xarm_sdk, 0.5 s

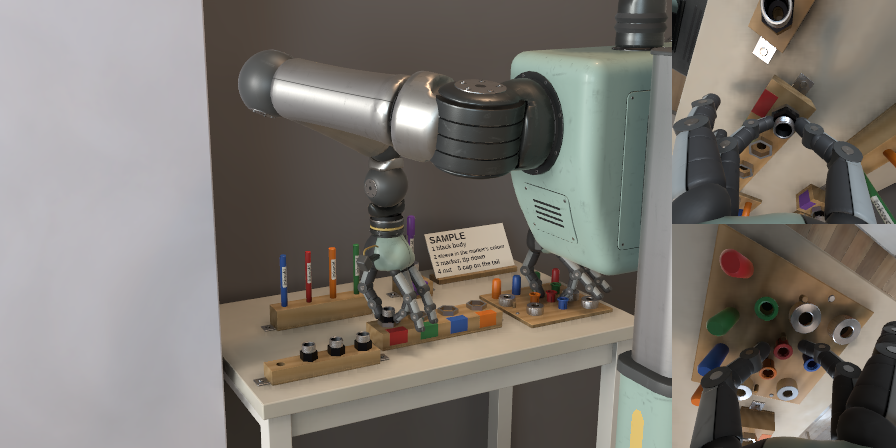R 495 -222 28, -7 -5 -100, -86 -50 9, 32, tips 0 -25 145, 23 103 129, 0 24 146, -23 103 129. L 478 150 56, -2 -1 -100, 86 51 -2, 21, tips 0 20 145, 23 -78 145, 0 -18 146, -23 -78 145. Base. Camera -890 857 647, 88 -39 -27, -41 -91 -2
right.set_servo_cartesian([494.7, -221.7, 28.1, 175.1, -0.2, -60.0])
right.set_gripper_position(213)
right.move_thumb(0.0, -25.4, 144.9)
right.move_index(23.0, 102.8, 129.0)
right.move_middle(0.0, 23.9, 146.4)
right.move_ring(-23.0, 102.8, 129.0)
left.set_servo_cartesian([478.0, 150.0, 55.5, -178.9, 0.2, 120.4])
left.set_gripper_position(139)
left.move_thumb(0.0, 20.3, 144.7)
left.move_index(23.0, -77.8, 145.4)
left.move_middle(0.0, -18.1, 146.5)
left.move_ring(-23.0, -77.8, 145.4)
base.move(0.0, 0.0, 0.0)

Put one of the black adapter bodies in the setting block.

right.set_servo_cartesian([494.5, -221.9, 27.5, 175.0, -0.2, -60.0])
right.set_gripper_position(144)
right.move_thumb(0.0, -20.5, 144.9)
right.move_index(23.0, 102.9, 129.3)
right.move_middle(0.0, 18.9, 146.4)
right.move_ring(-23.0, 102.9, 129.3)
left.set_servo_cartesian([477.5, 149.9, 54.8, -178.8, 0.1, 119.9])
left.set_gripper_position(147)
left.move_thumb(0.0, 21.4, 144.7)
left.move_index(23.0, -78.3, 144.6)
left.move_middle(0.0, -19.1, 146.5)
left.move_ring(-23.0, -78.3, 144.6)
base.move(0.0, -0.1, 0.0)
